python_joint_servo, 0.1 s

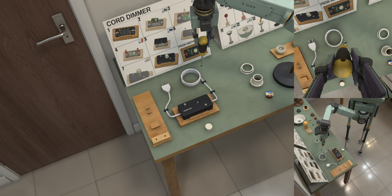R joints 84 112 -75 83 -76 104 69, 649 -357 259, 6 -13 -99, -91 -42 0, 31. Torso joints 583. Base. Camera 437 365 966, 35 -48 -80, -91 -40 -15
arm.servo_j([1.474, 1.963, -1.306, 1.457, -1.331, 1.810, 1.196])
arm.gripper.move(0.031)
torso.move(0.583)
base.move(0.000, 0.000, 0.000)

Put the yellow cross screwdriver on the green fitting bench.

arm.servo_j([1.522, 1.947, -1.316, 1.426, -1.429, 1.771, 1.111])
arm.gripper.move(0.000)
torso.move(0.582)
